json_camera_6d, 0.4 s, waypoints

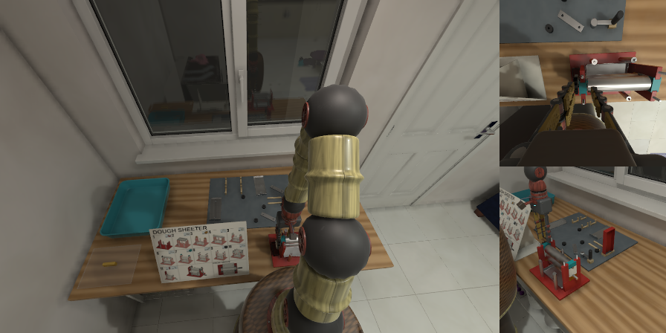R 157 314 929, 0 67 74, 100 -7 6, 36. Base. Camera 1089, 0 -67 -74
{"arm": {"position": [0.157, 0.314, 0.929], "rotation": [-0.091, -0.739, 0.668, 0.996, -0.067, 0.062], "gripper": 0.036}, "base": [0.000, 0.000, 0.000]}

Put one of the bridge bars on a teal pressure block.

{"arm": {"position": [0.147, 0.271, 0.933], "rotation": [-0.283, -0.713, 0.641, 0.959, -0.209, 0.190], "gripper": 0.036}, "base": [0.000, 0.000, 0.000]}
